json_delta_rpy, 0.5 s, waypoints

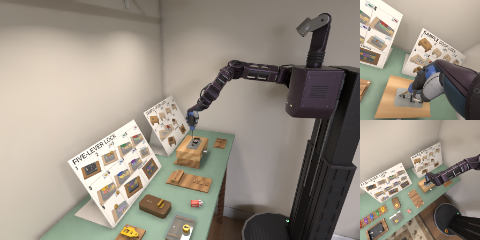R 593 29 236, 5 10 -99, 84 -55 -2, 21, tips 11 20 104, 20 53 105, 5 54 105, -8 36 47, -18 35 43. Base. Camera 479 1021 652, 16 -92 -37, -99 -17 -2

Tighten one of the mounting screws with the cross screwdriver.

{"arm": {"position": {"x": -0.4, "y": 1.0, "z": 6.3}, "rotation": {"roll": -0.4, "pitch": 0.2, "yaw": 26.5}, "grip": 0.07, "thumb": {"thumb_x": 1.8, "thumb_y": 17.3, "thumb_z": -4.8}, "index": {"index_x": -1.7, "index_y": -8.7, "index_z": -3.2}, "middle": {"middle_x": -0.1, "middle_y": -8.7, "middle_z": -2.9}, "ring": {"ring_x": -0.2, "ring_y": -0.6, "ring_z": -0.3}, "little": {"little_x": 0.5, "little_y": -0.8, "little_z": 0.6}}, "base": {"forward": 0.0, "left": 0.1, "turn_left": 0.0}}
